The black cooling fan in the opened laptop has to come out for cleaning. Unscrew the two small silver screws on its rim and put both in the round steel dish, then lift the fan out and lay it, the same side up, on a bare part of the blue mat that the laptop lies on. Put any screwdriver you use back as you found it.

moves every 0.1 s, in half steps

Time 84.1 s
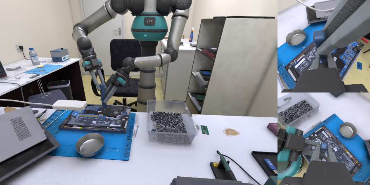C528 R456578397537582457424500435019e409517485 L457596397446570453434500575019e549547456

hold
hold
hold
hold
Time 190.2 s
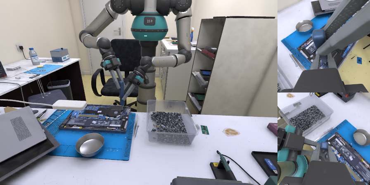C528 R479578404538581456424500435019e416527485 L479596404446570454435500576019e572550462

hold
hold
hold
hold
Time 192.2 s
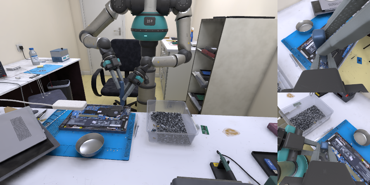C528 R479579404538581456424500435019e416527485 L480596404446570454435500576019e572550463

hold
hold
hold
hold
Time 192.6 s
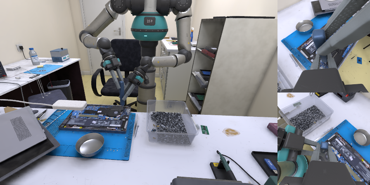C528 R479579404538581456424500435019e416527485 L480596404446570454435500576019e572550463

hold
hold
hold
hold
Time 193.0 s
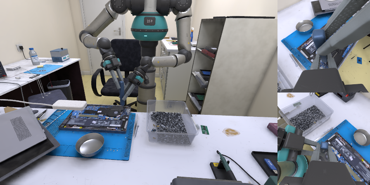C528 R479579404538581456424500435019e416527485 L480596404446570454435500576019e572550463

hold
hold
hold
L500500500
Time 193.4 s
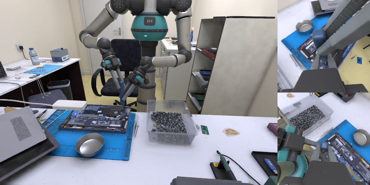C528 R479579404538581456424500435019e416527485 L480596404446570454435500576019e572550463

hold
R499502502 L500502500
hold
hold
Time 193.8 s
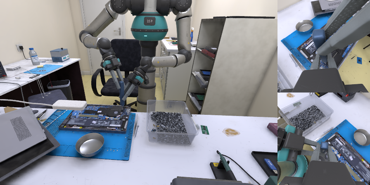C528 R479579404538581456424500435019e416527485 L480596404446570454435500576019e572550463

hold
hold
hold
hold
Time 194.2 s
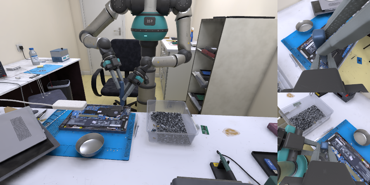C528 R479579404538581456424500435019e416527485 L480596404446570454435500576019e572550463

hold
hold
hold
hold
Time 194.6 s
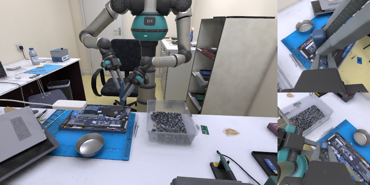C528 R479579404538581456424500435019e416527485 L480596404446570454435500576019e572550463

hold
hold
hold
hold
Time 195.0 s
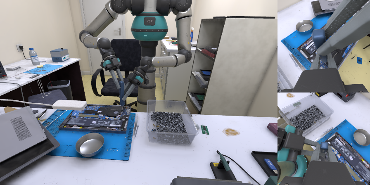C528 R479579404538581456424499435019e416527485 L480596404446570454435500576019e572550463

hold
hold
L502502501
hold
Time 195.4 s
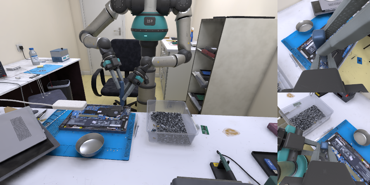C528 R479579404538581456424499435019e416527485 L480596404446570453435500576019e572550463

hold
hold
hold
hold
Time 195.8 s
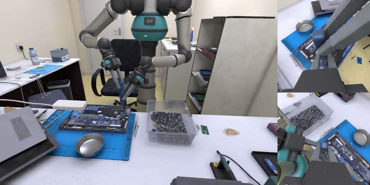C528 R479579404538581456424500435019e416527485 L480596404446570454435500576019e572550463

hold
hold
R498504500
hold
